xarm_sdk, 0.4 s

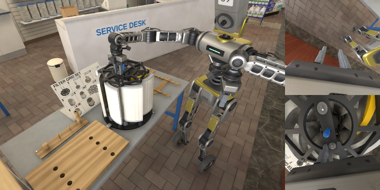R 584 -310 351, 0 0 -100, -35 94 0, 30. L 337 242 392, 0 0 -100, -77 -64 0, 39. Base. Camera 945 510 887, -42 -65 -63, -83 55 0
right.set_servo_cartesian([583.5, -309.6, 351.1, -179.8, 0.1, -159.2])
right.set_gripper_position(230)
left.set_servo_cartesian([336.9, 242.1, 391.5, -179.9, 0.1, -50.1])
left.set_gripper_position(299)
base.move(0.0, 0.0, 0.0)

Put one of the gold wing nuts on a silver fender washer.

right.set_servo_cartesian([582.5, -320.4, 376.6, -179.7, 0.0, -159.3])
left.set_servo_cartesian([337.2, 241.9, 391.6, -179.9, 0.2, -50.1])
